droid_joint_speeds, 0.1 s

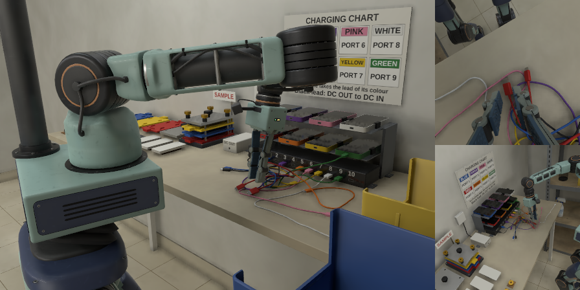R joints 45 84 85 112 -77 87 -115, 429 75 59, -18 0 -98, 0 100 0, 22. Torso joints 387. Base. Camera -117 -689 417, 47 84 -28, 87 -50 -3

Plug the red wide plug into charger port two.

[0.21, 0.10, 0.05, 0.11, -0.01, -0.14, -0.20, 0.84, 0.000, 0.000, 0.000, 0.00]
